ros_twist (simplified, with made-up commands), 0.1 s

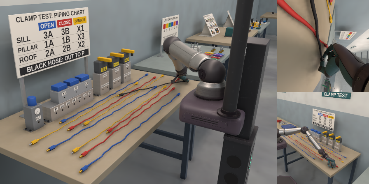R 408 -671 5, -39 -63 -67, 85 -53 0, 4, tips 18 33 107, 18 60 108, 6 45 63, -10 43 55, -22 42 51. Base. Camera -234 1180 671, 46 -81 -37, -87 -50 2

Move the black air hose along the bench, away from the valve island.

twist: {linear: {x: 0.000, y: 0.000, z: 0.000}, angular: {x: 0.00, y: 0.00, z: 0.00}}
gripper: {position: 0.014}
thumb: {thumb_x: 0.000, thumb_y: -0.020, thumb_z: 0.000}
index: {index_x: -0.002, index_y: 0.020, index_z: -0.005}
middle: {middle_x: 0.000, middle_y: 0.000, middle_z: 0.030}
ring: {ring_x: 0.004, ring_y: -0.021, ring_z: 0.029}
little: {little_x: -0.001, little_y: -0.011, little_z: 0.027}
cmd_vel: {linear: {x: 0.000, y: 0.000}, angular: {z: 0.00}}
